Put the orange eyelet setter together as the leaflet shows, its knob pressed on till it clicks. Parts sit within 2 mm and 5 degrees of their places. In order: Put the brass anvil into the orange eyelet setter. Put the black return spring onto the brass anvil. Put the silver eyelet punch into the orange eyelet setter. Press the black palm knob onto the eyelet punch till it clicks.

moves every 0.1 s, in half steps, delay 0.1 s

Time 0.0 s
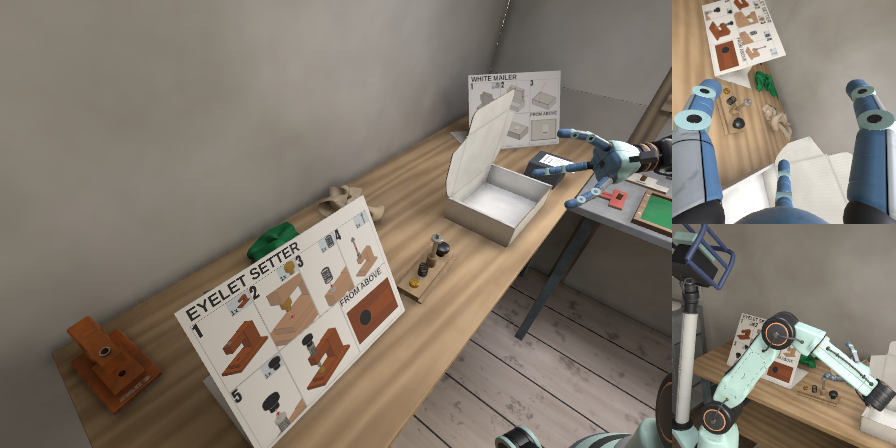C540 R615597406402518498490459591142t500418647i571541647m429541647e638547340

hold
R500496500
R500486500e501486499
R500474500e501472499
R500462500e501462499
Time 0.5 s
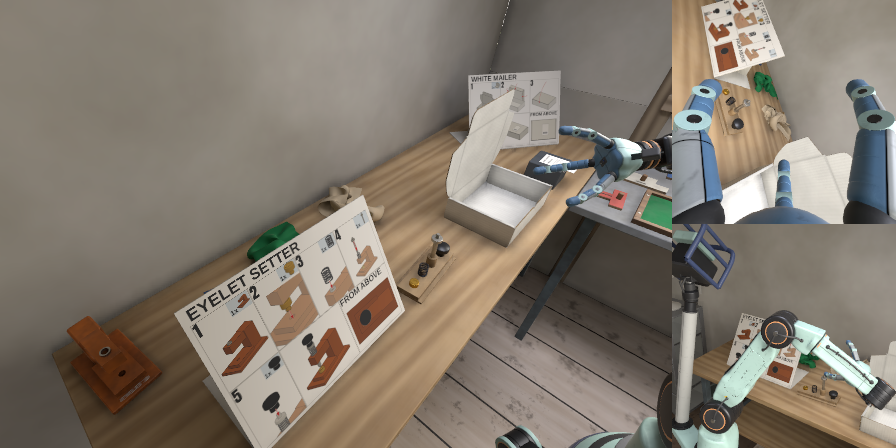C540 R615594406402518498490459591142t500418647i571541647m429541647e639544340

R500454500e502460496
R500450500e499458496
R499454501e500458497
R499458501e500458500
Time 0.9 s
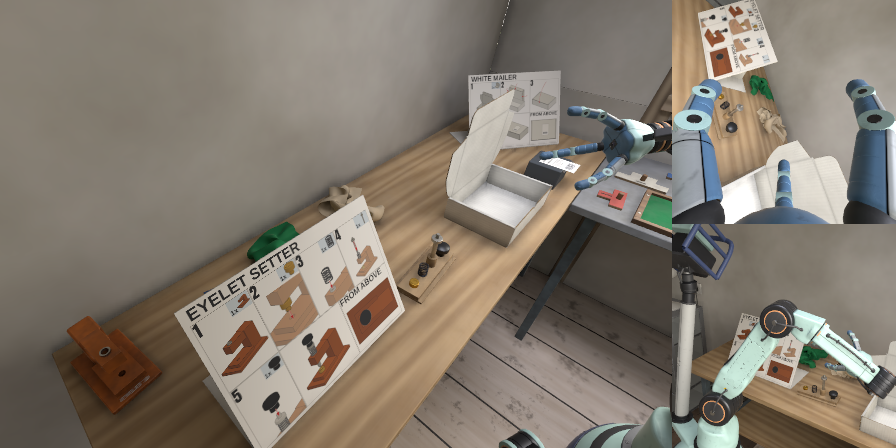C540 R615583406402518498490459591142t500418647i571541647m429541647e639535339

R499458501e501458501
R500458500e501458501
R500458500e501456501
R500458500501500501500e503454503
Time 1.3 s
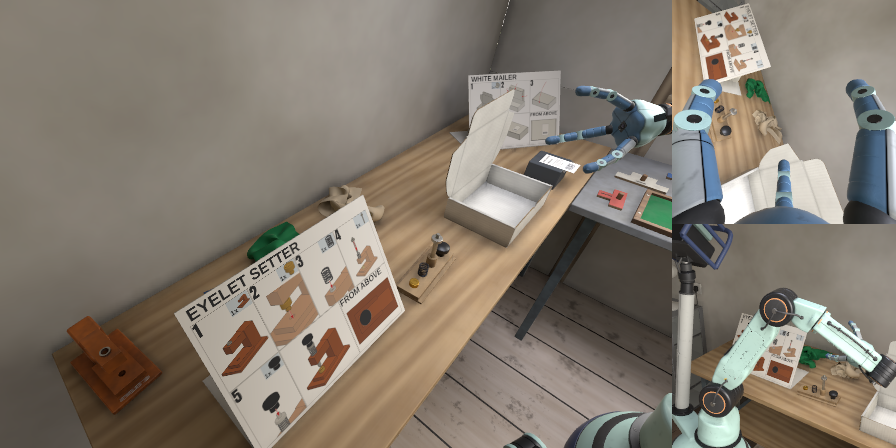C540 R615574406402518498490459591142t500418647i571541647m429541647e639525339

R500458503e503452503
R500456503e503450503
R500458500e504450502
R500460500e504450502
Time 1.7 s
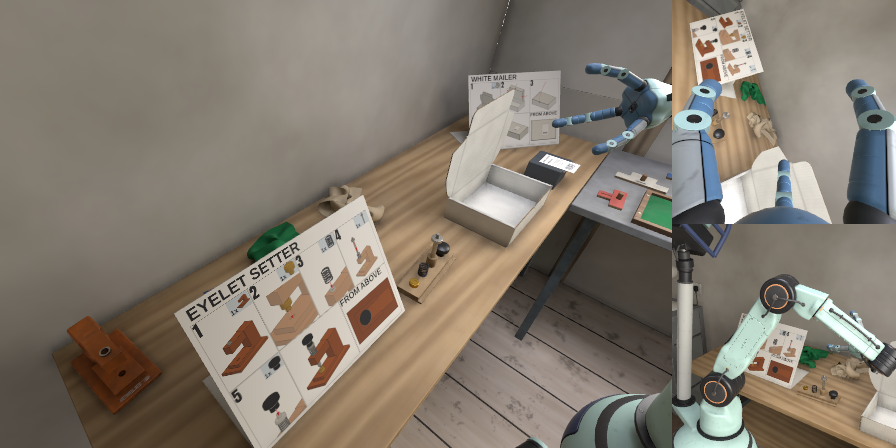C540 R615564406402517498491458590142t500418647i571541647m429541647e640515339

R500468500e507452505
R500478500e508454506
R500494500499500499500e505474506
R501502499
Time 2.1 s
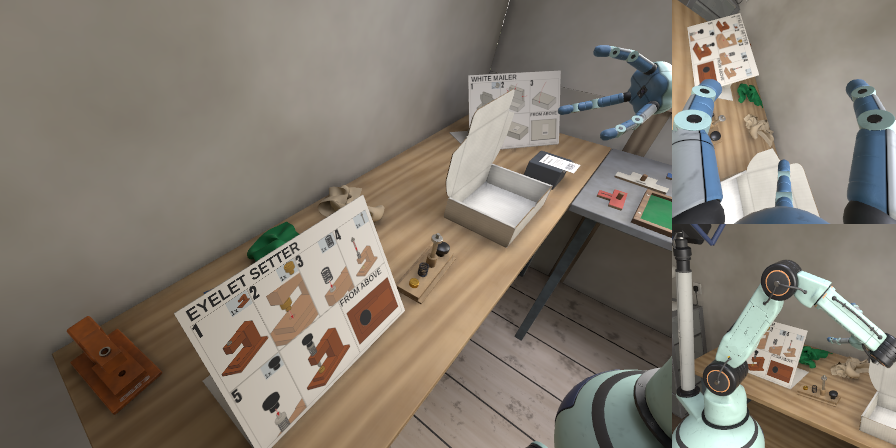C540 R615559407402518498491458591142t500418647i571541647m429541647e641506341

hold
hold
hold
hold
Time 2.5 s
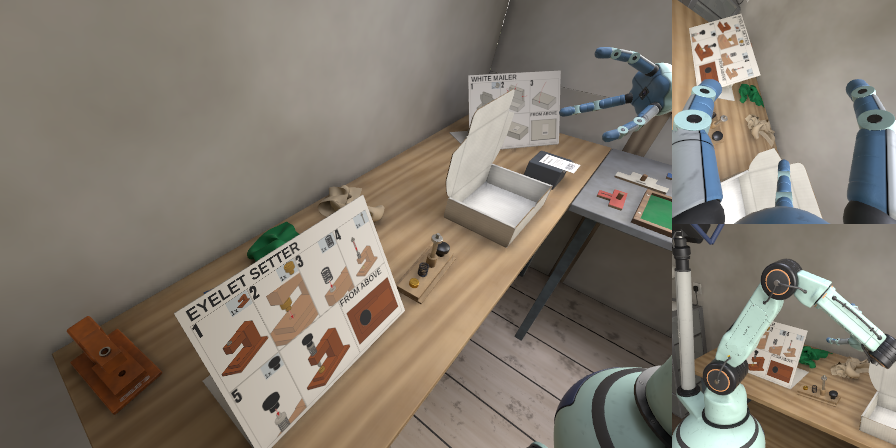C540 R615560406402518498491459591142t500418647i571541647m429541647e641506340

B501501501
B501504503
R499498499 B502508505
B504513508
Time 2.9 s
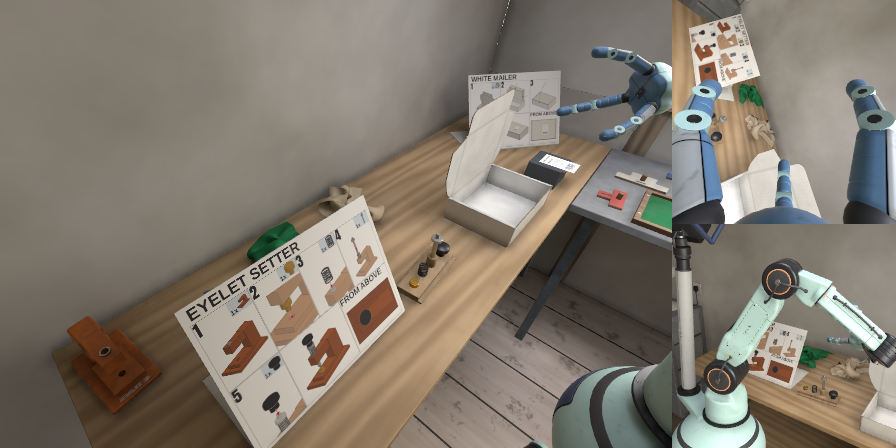C540 R614560406402518497490459591142t500418647i571541647m429541647e640506341

B505517510
B506521513
B507524515
B508527517
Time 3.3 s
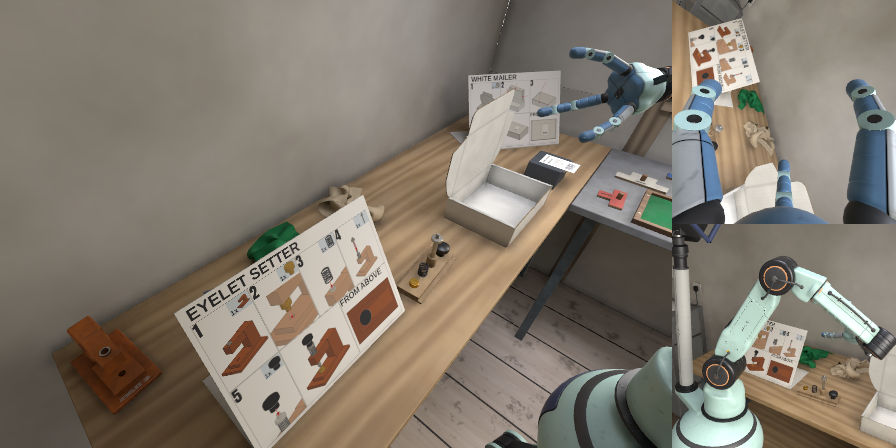C540 R602560404402518494487459590142t500418647i571541647m429541647e632506339

B509529518
B509532520
B510534522
B510536523
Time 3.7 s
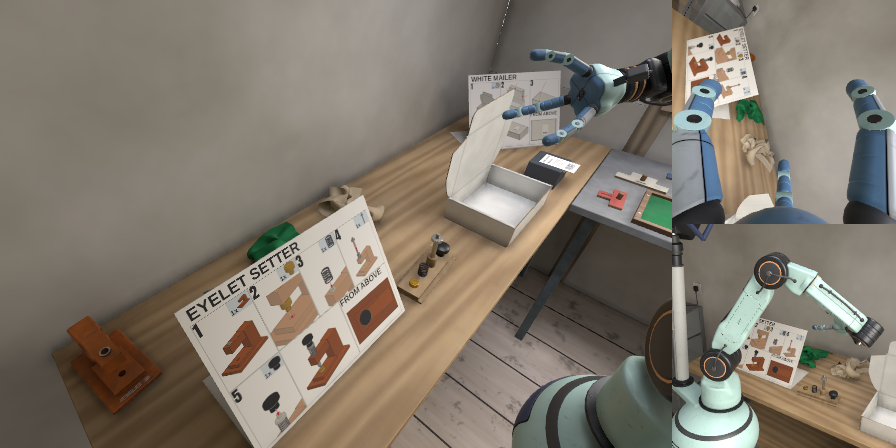C540 R580560399402518487481459589142t500418647i571541647m429541647e612506336

B510537523
B511539524
B511538524
B511539524
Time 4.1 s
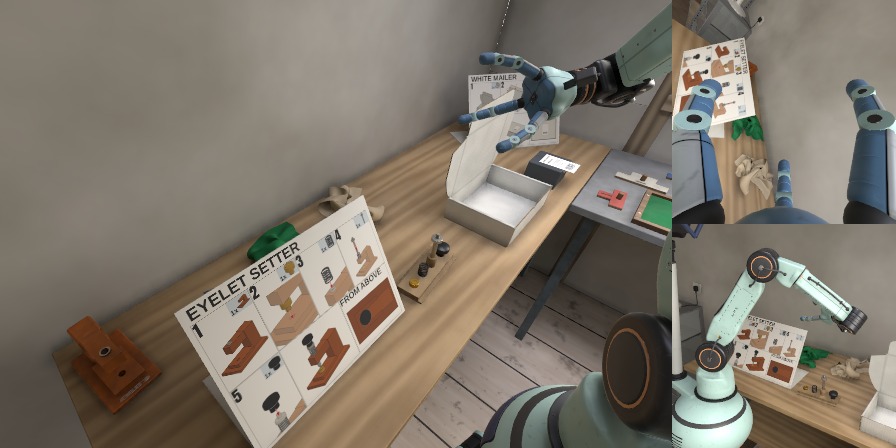C540 R556560391404518480475459588142t500418647i571541647m429541647e593506331

B510537523
B510536523
B510535522
B510533521
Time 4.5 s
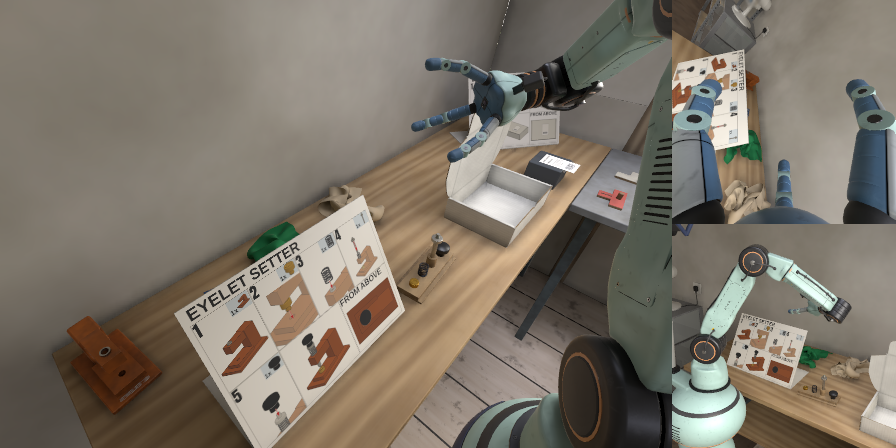C540 R533560383405518474469459586142t500418647i571541647m429541647e574506325

B509531519
B508528517
B507525516
B506521514
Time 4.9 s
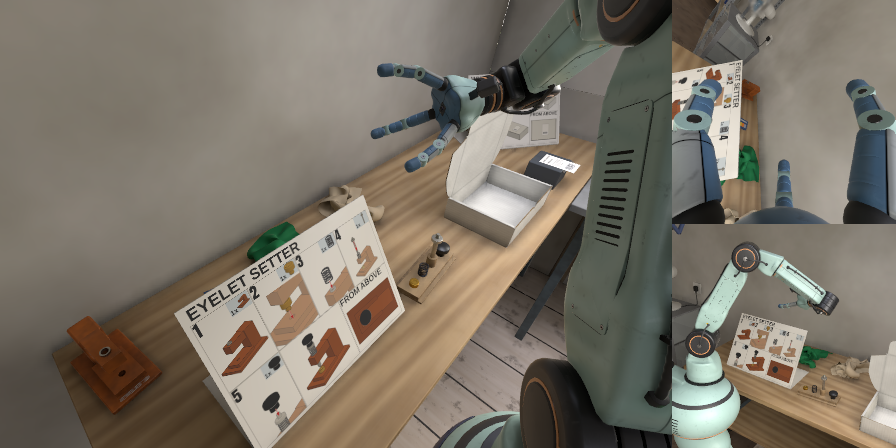C540 R516560375407518469464459584142t500418647i571541647m429541647e560506320

B505517511
B504514508
B503510506
B502505504
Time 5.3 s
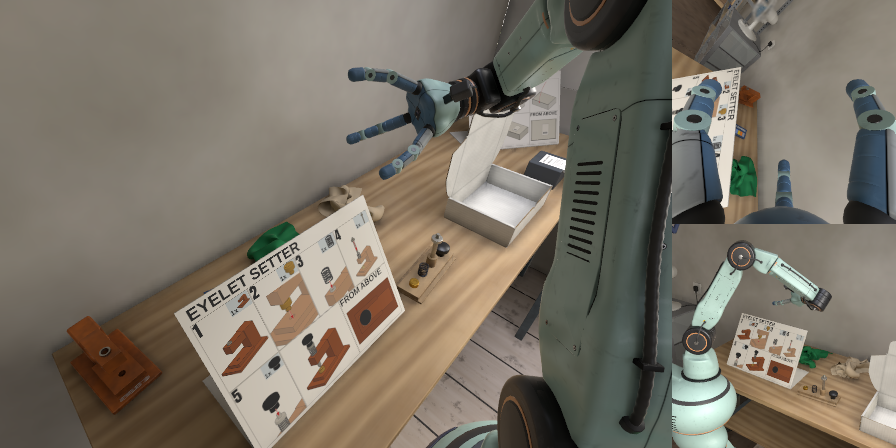C540 R507560370408518466462459583142t500418647i571541647m429541647e553506317

hold
hold
hold
hold
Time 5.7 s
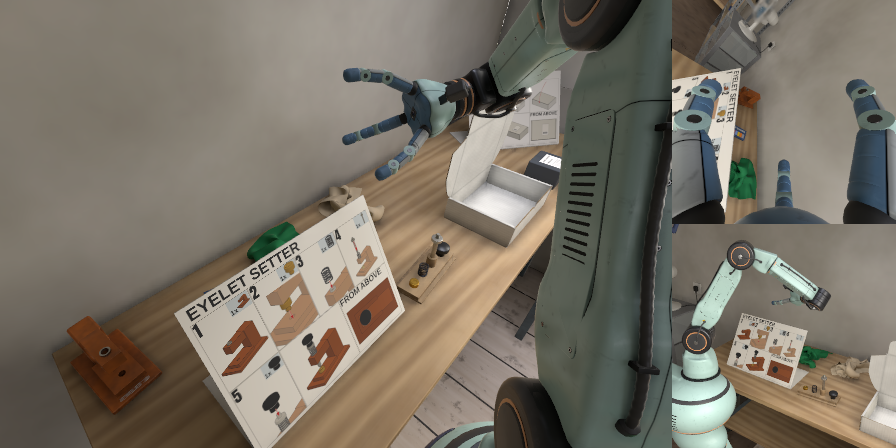C540 R507560370408518466462459583142t500418647i571541647m429541647e553506317

hold
hold
hold
R502508499503500497500t500509500i492495500m508495500
R504518500507498495500t500512500i490494500m510494500
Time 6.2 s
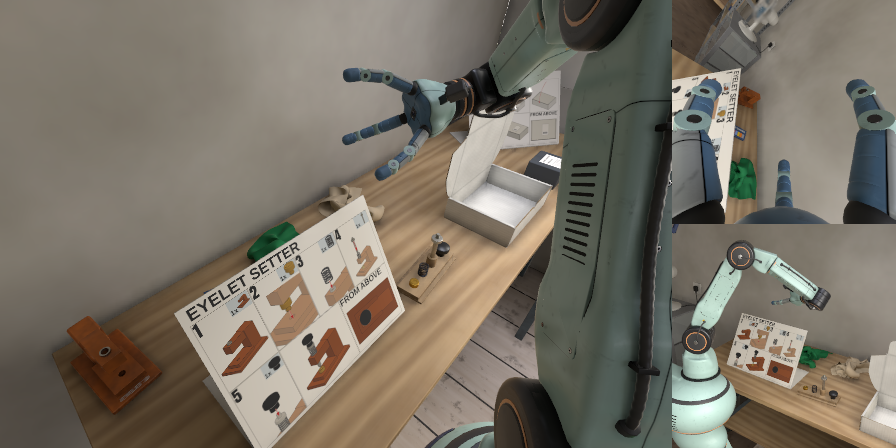C540 R507561370408519466461459582142t500420647i569540647m431540647e553506317

R505528502511498491500t500511500i490495500m510495500
R508538503514498487500t500508499i491495499m509495499
R512546502517496484500t500506500i491495500m509495500
R516554502519494483500t500505500i491494500m509494500
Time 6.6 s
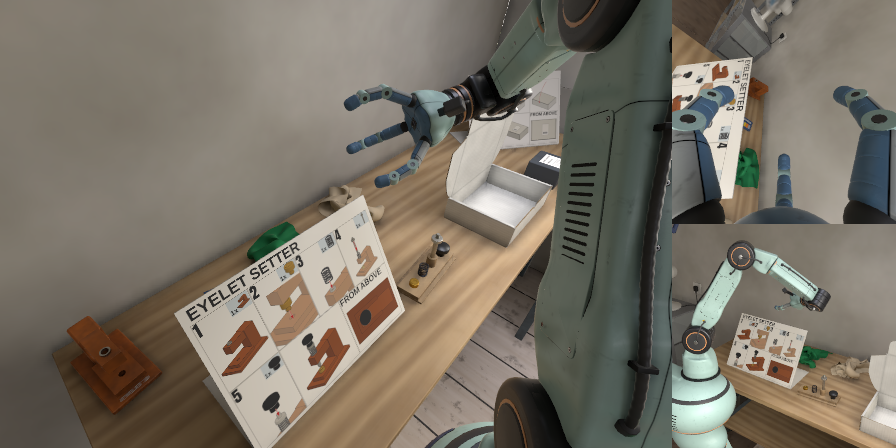C540 R509569371411530467456454577115t500433647i556532647m444532647e553507317

R519556503521494482500t500506500i490494500m510494500
R520556502522494480500t500507500i490494500m510494500
R523554503522492480500t500508500i490495500m510495500
R527554501520492480500t500508500i490494500m510494500
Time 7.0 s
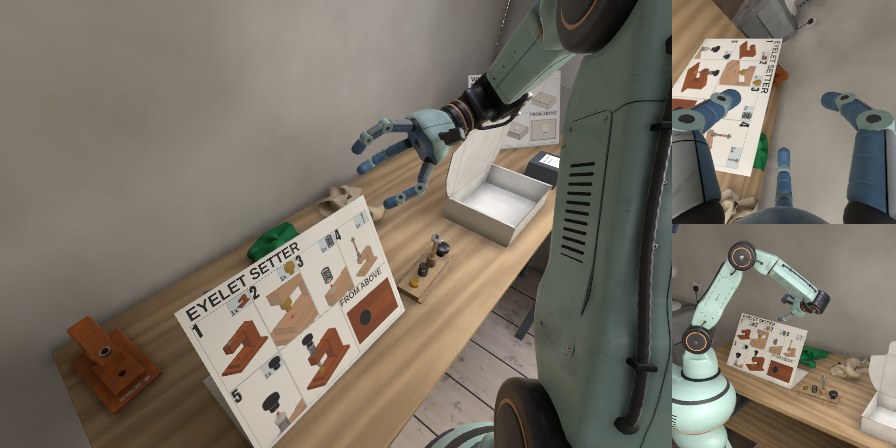C540 R513580371416545468447450568095t500440647i546526647m454526647e553507318

R529552503520492480500t500508500i490494500m510494500
R530552504520490480500t500508500i490494500m510494500
R533552505520490480500t500509500i489494500m511494500
R535552505520490480500t500511500i489494500m511494500
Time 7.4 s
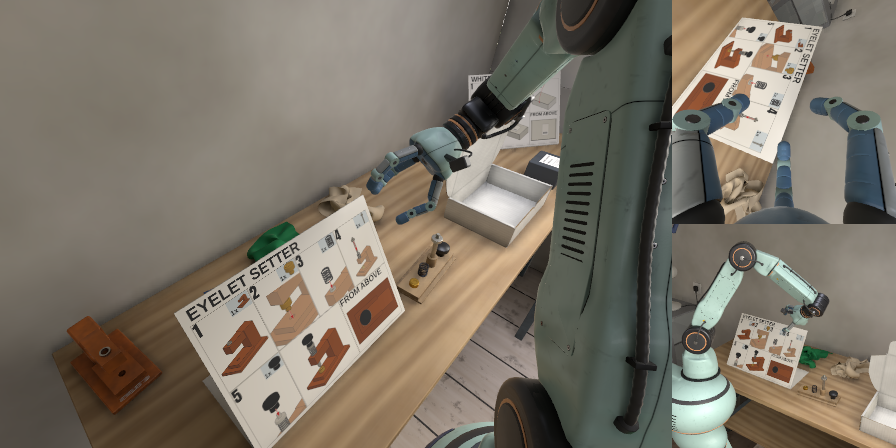C540 R521594372427562471434449555068t500451647i533519647m467519647e554508319

R537552506520488480500t500512500i490494500m510494500
R537552506518488481500t500512500i495497500m505497500
R538550507518488481500t500512500i496498500m504498500
R538550507517488479500t500503499i498499499m502499499
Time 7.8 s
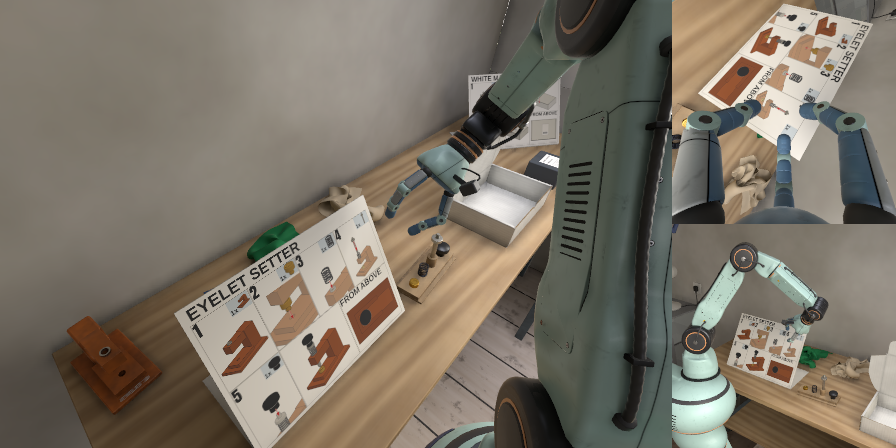C540 R530606374439575475423451541045t500466647i525514647m475514647e555508320

R536552508517488479500t500506498i490494496m510494496
R534552509517486479500t500505500i499500500m501500500
R533552512517486479500t500507499i493496498m507496498
R533552512517486479500t500512496i488493494m512493494
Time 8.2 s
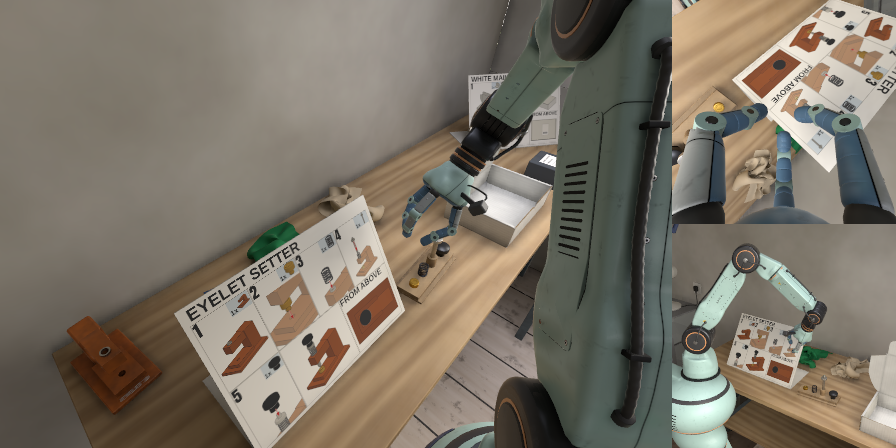C540 R538617376453586479413459527033t500472646i520512646m480512646e555510322

R530554513515488478500t500501501i504502501m496502501
R525554513515488478500
R522556516515486478500
R521558517515486478500
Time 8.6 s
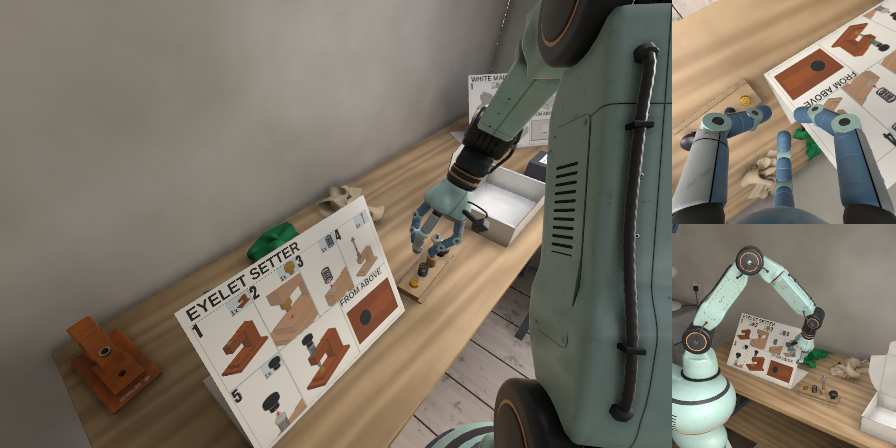C540 R544628379466593484406469516033t500474646i521512646m479512646e554511325

R515560520514488477500t500499500
R511560519514488477500
R504560520514488477500
R502560521514490477500
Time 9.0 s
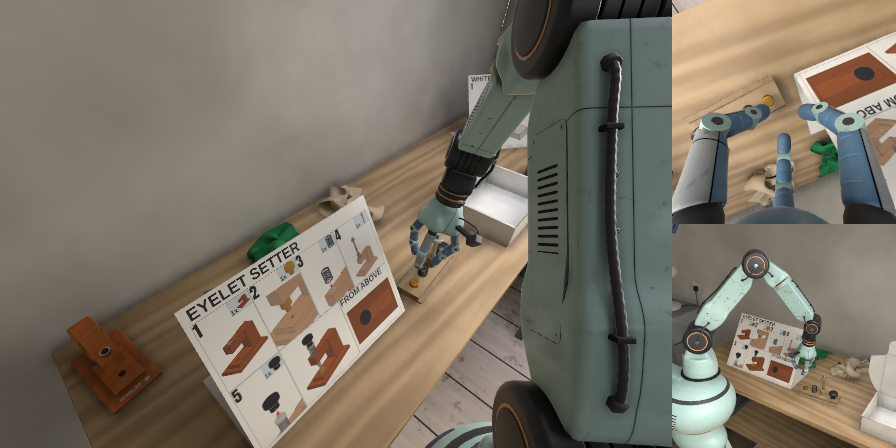C540 R547643384486599492401486502038t500473647i523514646m477513646e551516331

R498554520511490480500
R496542517511492484500
R497532512508496488500
R497522508505498491500
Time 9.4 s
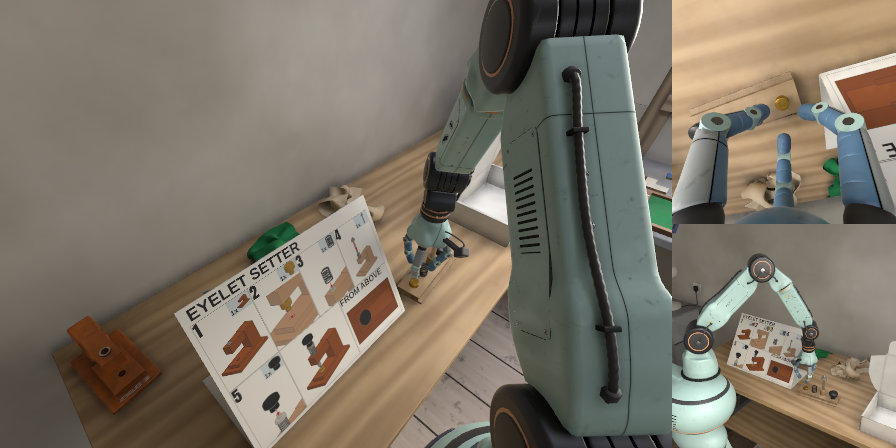C540 R547653388498600499400498496038t500473647i524514646m477514646e547521336

R498510505
hold
hold
R499500498
hold
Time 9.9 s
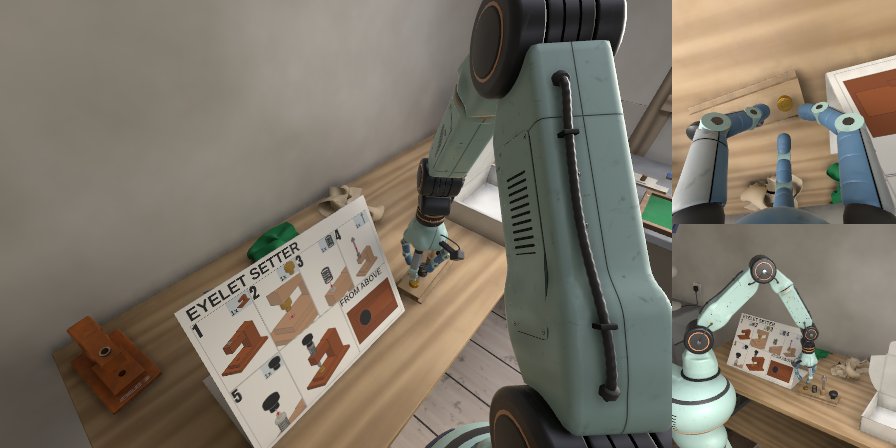C540 R547654388500600500400500496038t500473647i524514646m477514646e546522337

R500510500
R500524500
R499538498
R497546499
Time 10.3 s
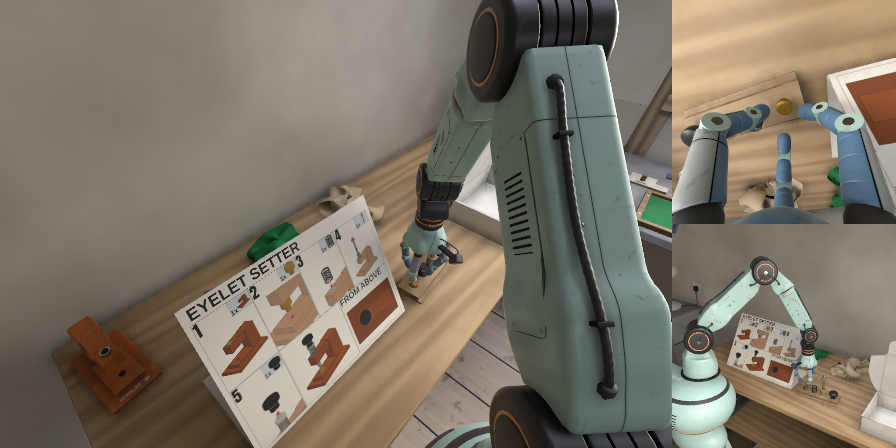C540 R547659388500600500400500496038t500473647i524514646m477514646e546525340

R498544501t500512500i490494500m510494500
R500532500
R502518499t500509500i492496500m508496500
R502508499t500504498i495497498m505497498
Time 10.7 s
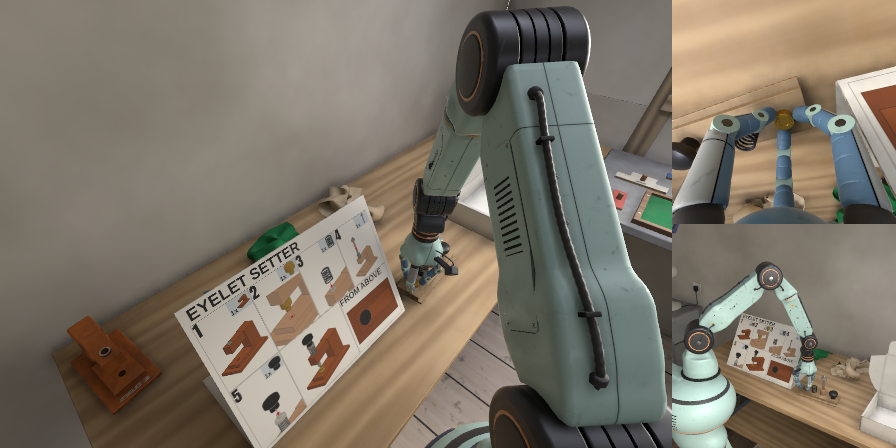C540 R547666388500600500400500496021t500483647i517510647m484509647e546529343

Rt500507496i490494495m510494495
R499506498t500511494i486491492m514492492
Rt500510495i486492493
R502496499
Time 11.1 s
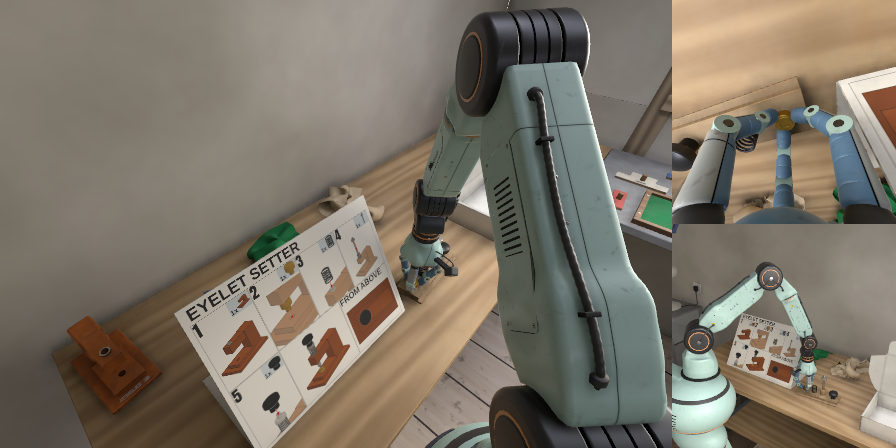C540 R547666388500600500400500496018t500484646i515509646m485508646e545529343

R502480499t500509496
R499458498i487493493
R497438499
R491420495
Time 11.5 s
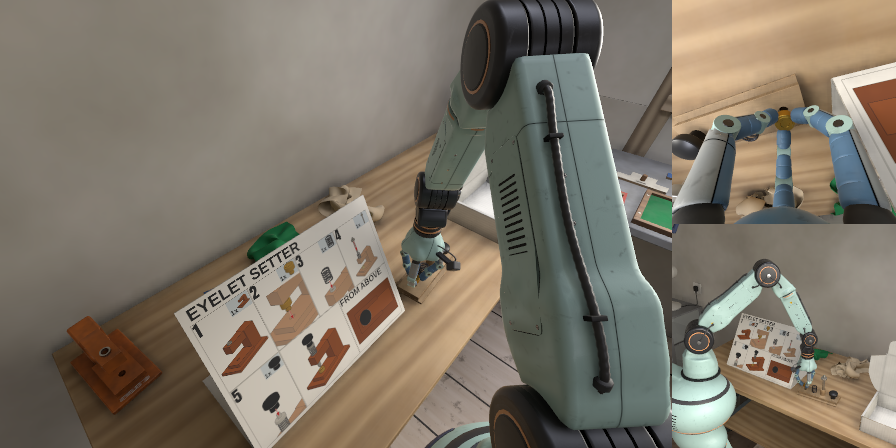C540 R547660388500600500400500496018t500484646i515509646m485508646e546526341

R485406491
R477398486
R468398481
R458402479
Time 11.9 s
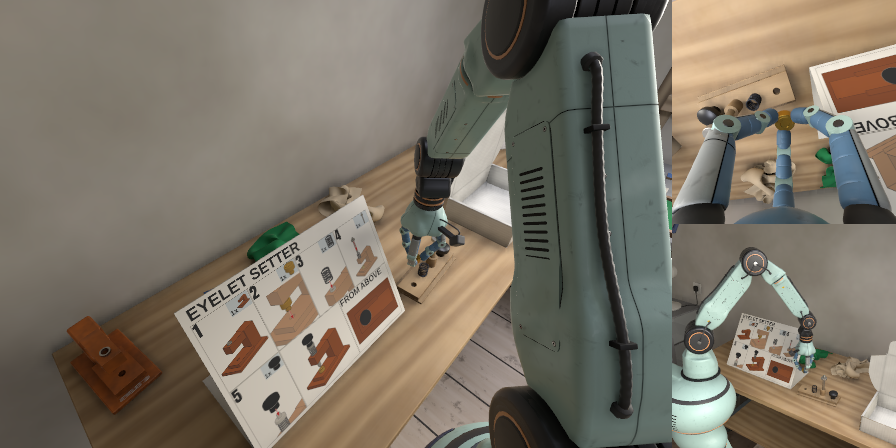C540 R543639386500600501400500496018t500484646i515509646m485508646e544514328

R450408476
R443414474498502501500
R434416474
R429422472
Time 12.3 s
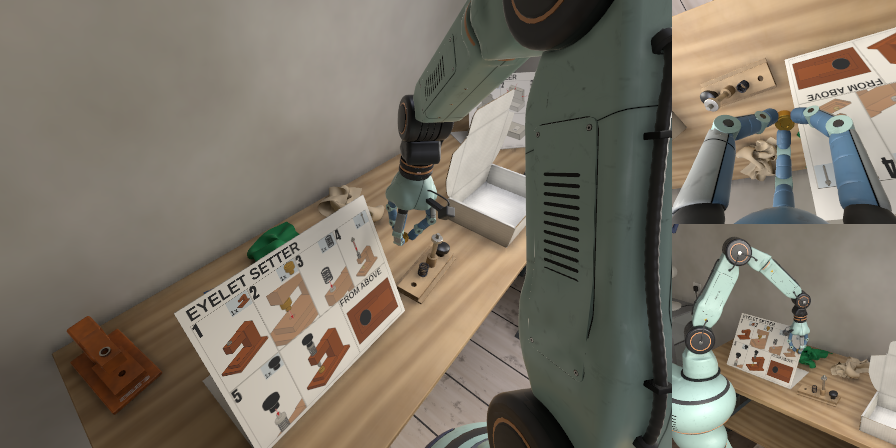C540 R530617380500600500400500497018t500484646i515509646m485508646e541503310

R422428471
R417436470
R411442471
R408450470
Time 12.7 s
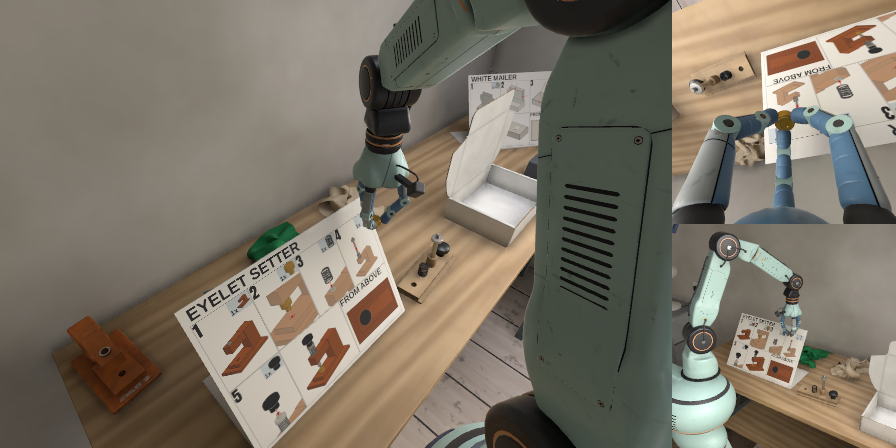C540 R512603373500600500400500497018t500484646i515509646m485508646e538500300

R404456470
R401464469
R400472469
R397482468498502501500
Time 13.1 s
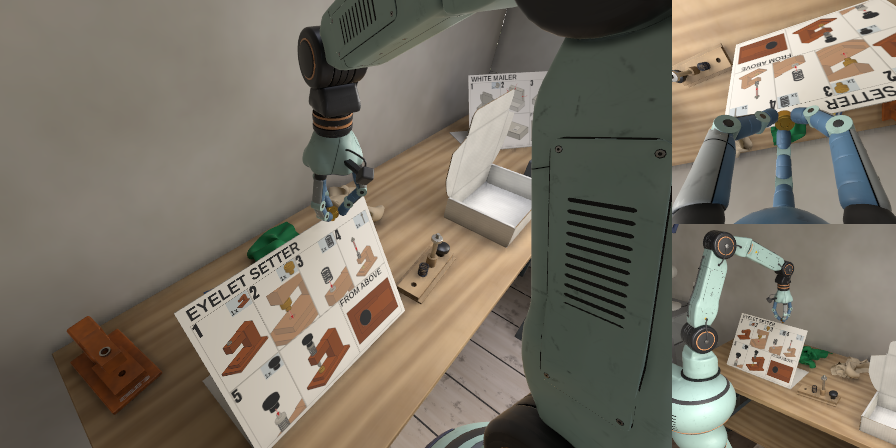C540 R490594366500600500400500497018t500484646i515509646m485508646e533500297

R397492468
R396500467500502500500
R397510464501504502500
R399520463499506503500
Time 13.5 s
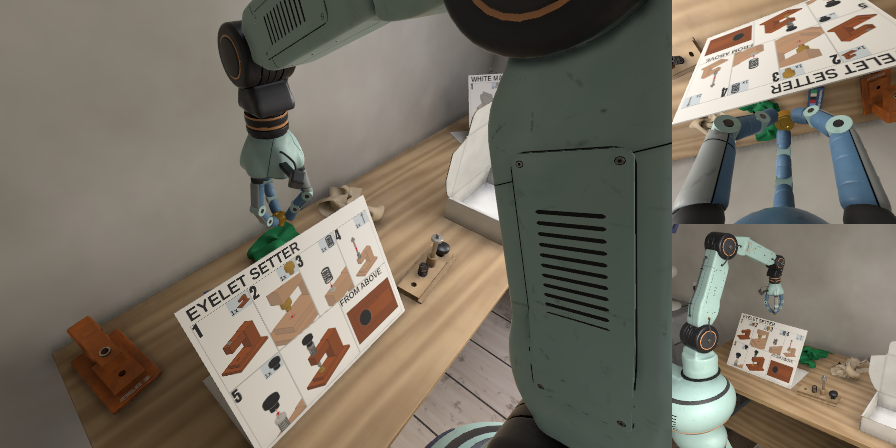C540 R468594359501600500400501499018t500484646i515509646m485508646e524503299

R401530462499508503500
R405540463501508502500
R409548461501510502500
R417554460499512503500
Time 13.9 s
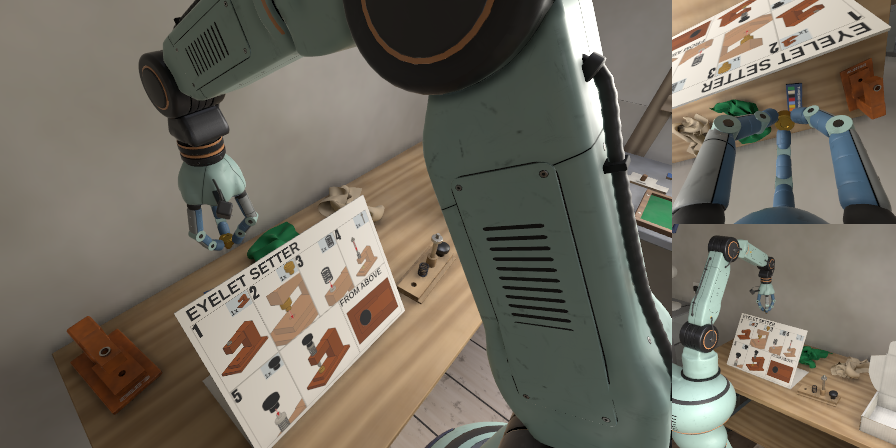C540 R447602350501600500400501506018t500484646i515509646m485508646e512509302

R421562458499512503500
R427568457500514500500
R432572458500518500500
R436576458499520503500
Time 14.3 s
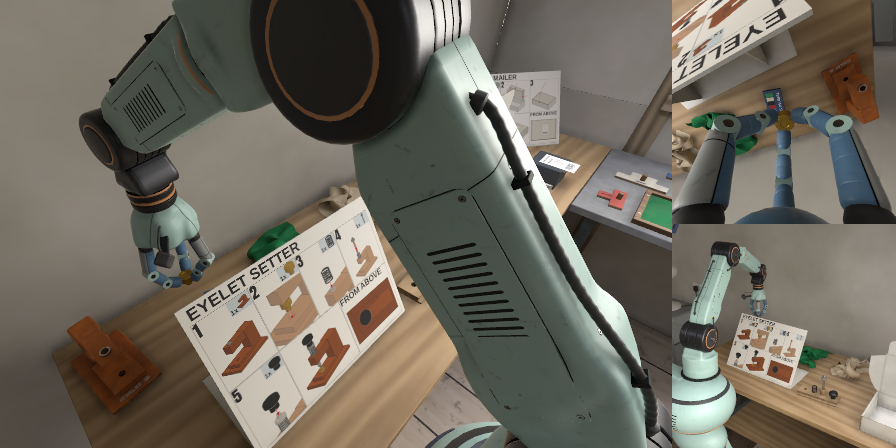C540 R431616341501600500401501517018t500484646i515509646m485508646e499517303

R440580456499520503500
R444582457501520502500
R447586458501522502500
R451586458501526502500
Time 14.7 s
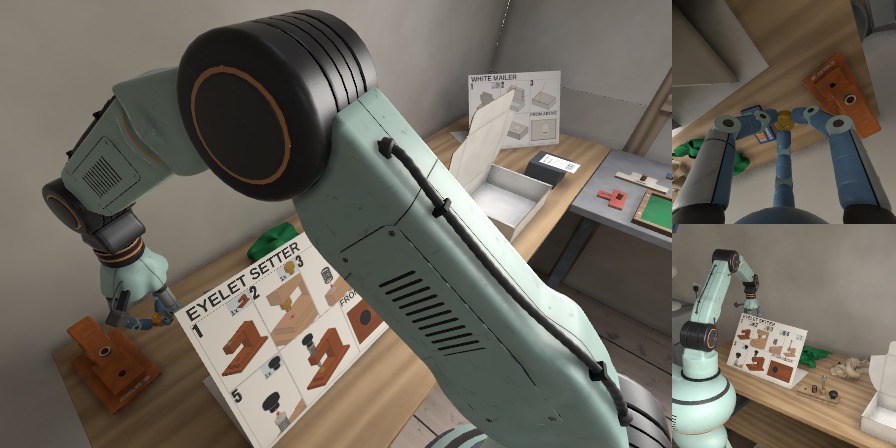C540 R418634331501600500405501532018t500484646i515509646m485508646e487528302

R453588457501526502500
R458586459501526502500
R463580464499526503500
R470566471499520503500i487492493
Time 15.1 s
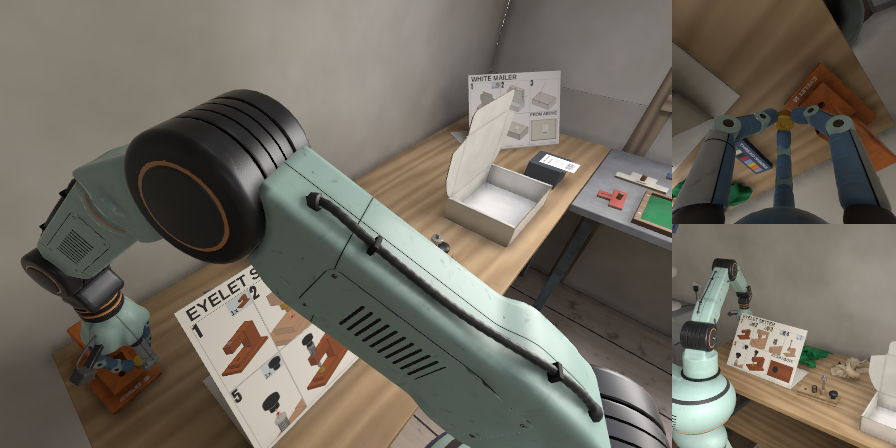C540 R409653322500600500414501551018t500484646i515509646m485508646e476541300

R480548480501514502500
R490526487500510500500
R496510495
R500502500
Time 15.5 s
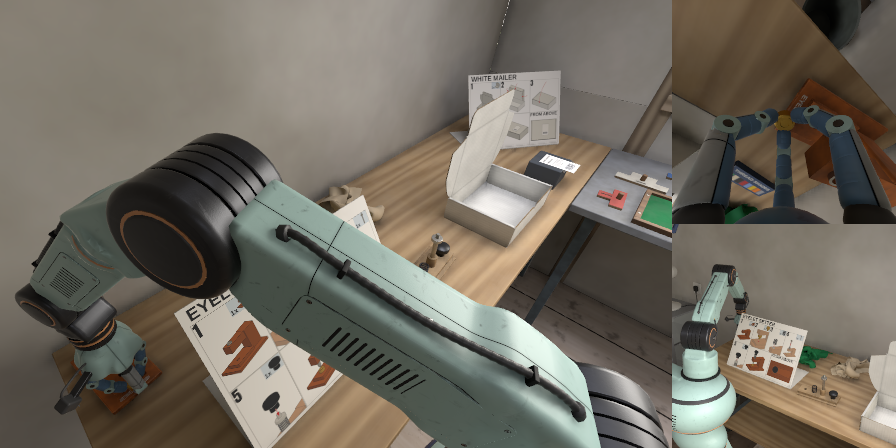C540 R406660319501600500418501557018t500484646i515508646m485508646e473546299

hold
hold
R486500508501500502500
R470502517
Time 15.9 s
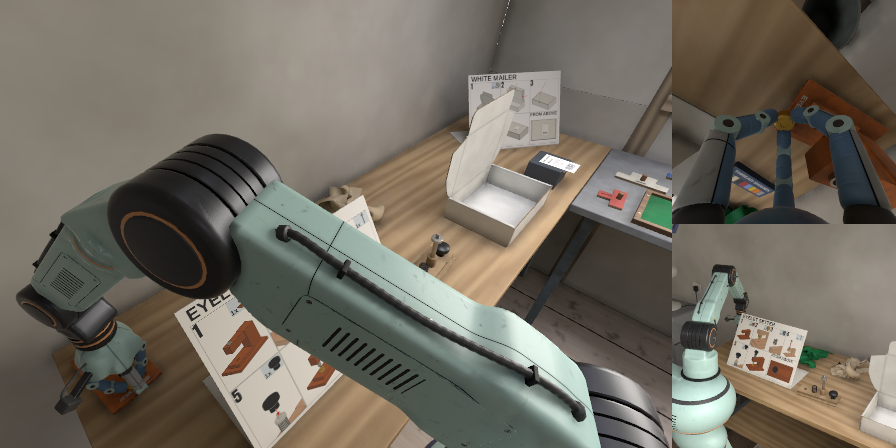C540 R405660320500600500418500557018t500484646i515508646m485508646e473547300

R460504524
R457506527
R461504526
R468504522
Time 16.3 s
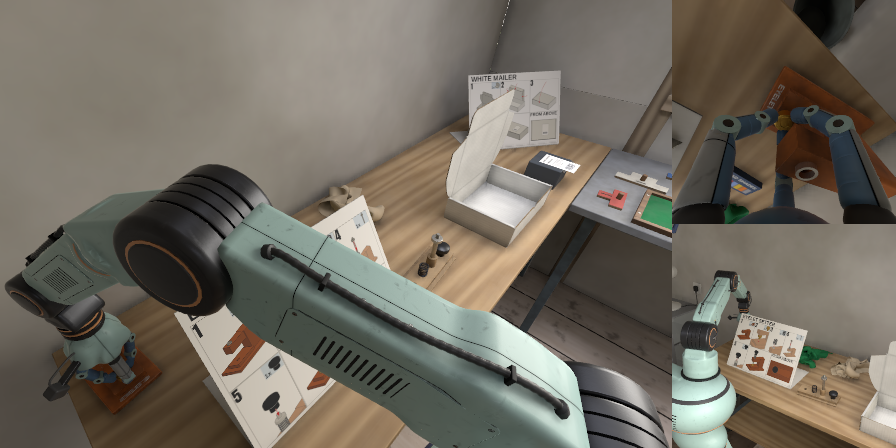C540 R396661325500600500418500557018t500484646i515508646m485508646e469557302

R481502512501498502500
hold
hold
hold
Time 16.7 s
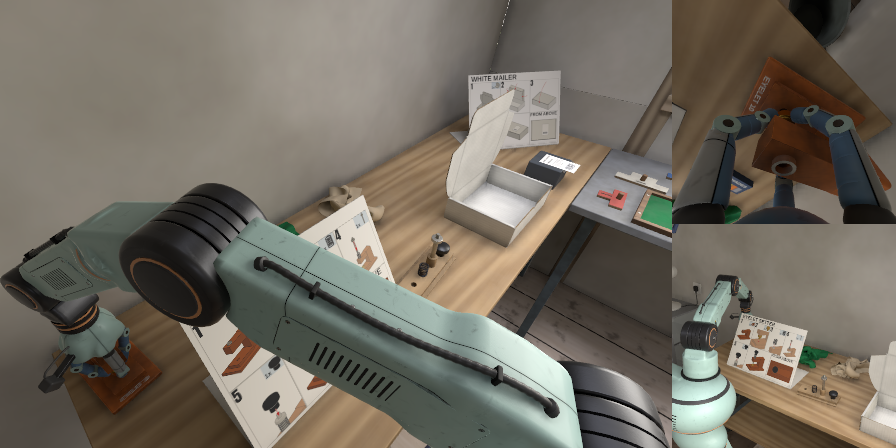C540 R394661327499600500417499556018t500484646i515508646m485508646e468559302

R500502500
R500504500499502498500
R500508500
R500512500
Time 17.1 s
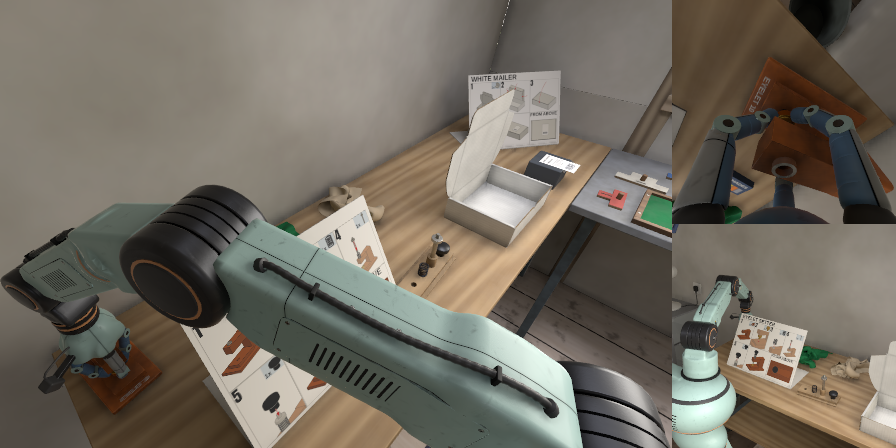C540 R394662327500600500418500557018t500484646i515508646m485508646e468561302

R500514500
R500516500
hold
hold
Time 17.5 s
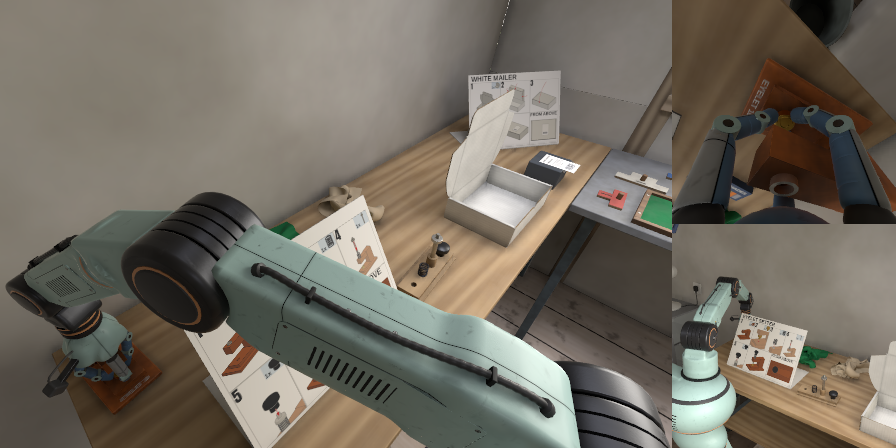C540 R394664327500600500418500557018t500484646i515508646m485508646e467562303

R500502500
hold
Rt500507497i490494495m510495496
Rt500502499i497498499m503498499
R500500500t500499500i501501500m499501500
Rt500497500i503502500m497502500
Rt500495500i504503500m496503500
Rt500492500i506504500m493504500
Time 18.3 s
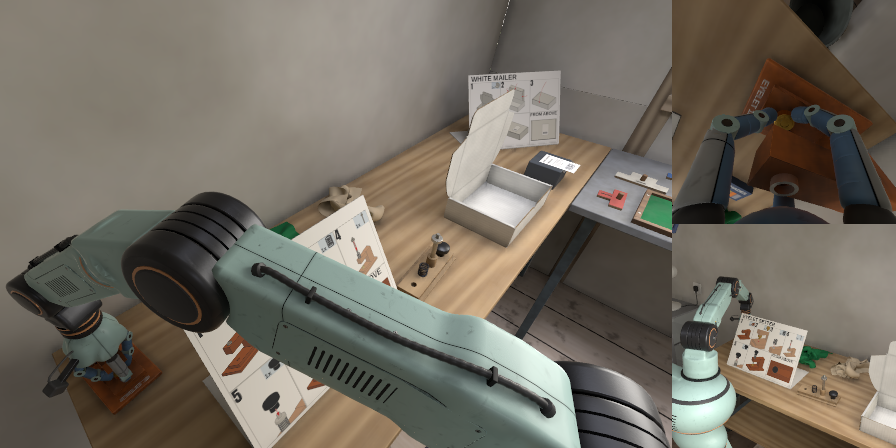C540 R394664327500600500418500557022t500481646i517509646m483509646e467562303

Ri507504500
Ri507504501m495503501
R502498499i504502501
R508490494i501501501
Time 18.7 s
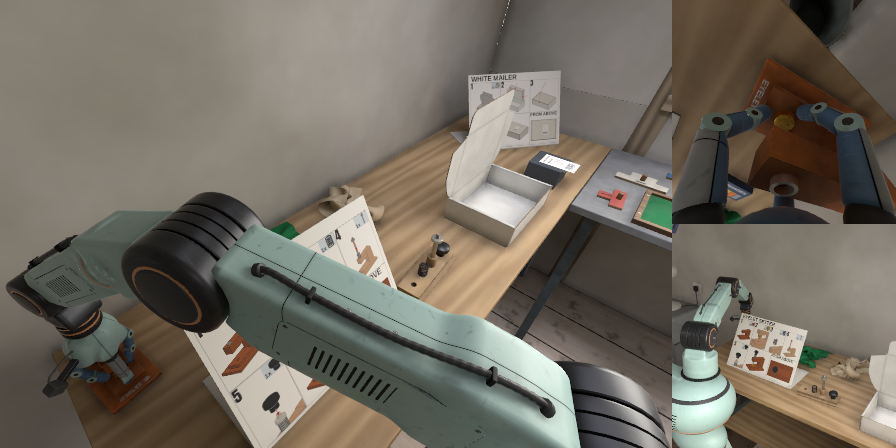C540 R394664327500600500418500557037t500474646i524514646m477513646e467562303

R520482487i499499500m500500501
R537482475i498499500m501500500
R548490466t500495501i502501500m497502500
R542494471i503502500
